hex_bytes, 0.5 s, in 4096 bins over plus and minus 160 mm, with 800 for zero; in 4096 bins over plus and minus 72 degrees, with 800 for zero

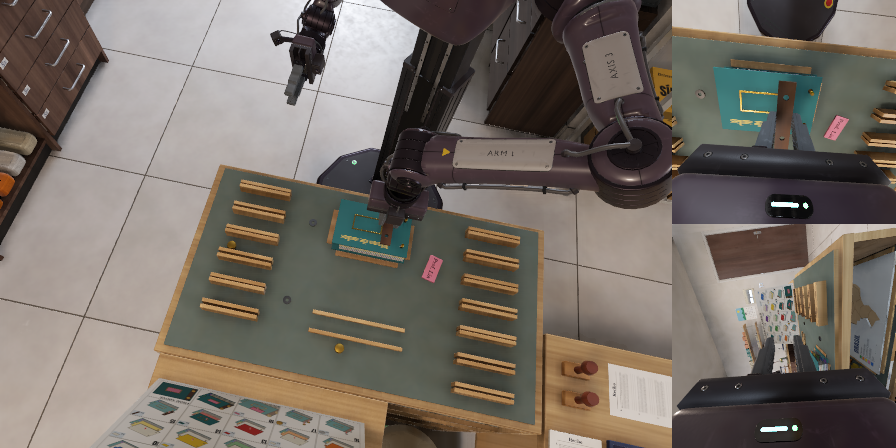R -52 830 681, -28 14 -95, 10 99 12, 26. L 167 885 402, 0 100 0, 98 0 -19, 21. Base. Camera 988, 5 91 40, 100 -6 0

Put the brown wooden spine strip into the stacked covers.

7FE8007FF800800800C447FD9E38B6800800800FFF800800800
